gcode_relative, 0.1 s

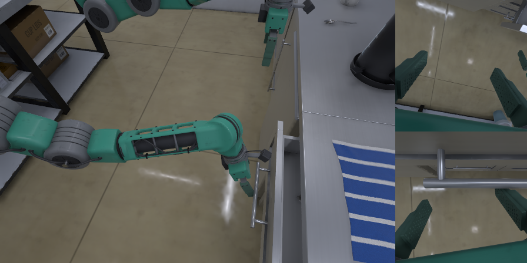R 604 -98 14, 39 0 -92, 22 -97 10, 104. L 596 217 259, 0 0 -100, 0 -100 0, 104. Base. Camera 531 -410 685, -15 55 -82, 98 22 -3

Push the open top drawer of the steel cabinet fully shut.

T1 G91 G1 X15.8 Y-0.2 Z0.7 A0.0 B0.0 C0.0 S104.0
